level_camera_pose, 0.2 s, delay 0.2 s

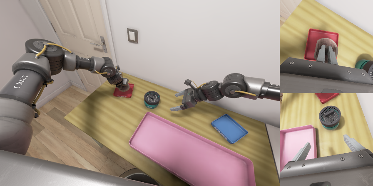R 212 514 393, -58 76 28, 44 0 90, 110. L -125 560 594, 11 82 56, 98 0 -19, 10. Base. Camera 656, 0 74 67, 100 0 0
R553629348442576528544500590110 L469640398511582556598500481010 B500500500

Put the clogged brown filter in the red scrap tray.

L466646404511582556598500481007
